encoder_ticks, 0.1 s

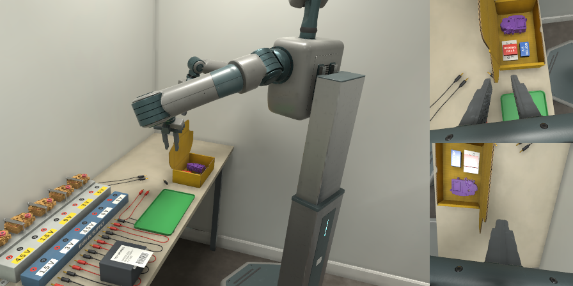R joints 71 5 -77 85 61 -91 -41, 642 94 302, 19 9 -98, 88 43 21, 0. L joints 42 69 -66 123 67 -58 -8, 484 305 215, 20 -32 -92, -86 -51 -1, 37. Torso joints 934. Base. Camera -668 1283 860, 62 -69 -38, -72 -69 7
2855,2110,1172,3017,2737,1014,1581,0,2531,2833,1293,3443,2814,1383,1957,37,934,0,0,2048

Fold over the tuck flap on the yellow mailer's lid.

2856,2088,1168,3015,2736,1009,1592,0,2541,2841,1293,3401,2881,1405,1847,37,934,0,0,2048
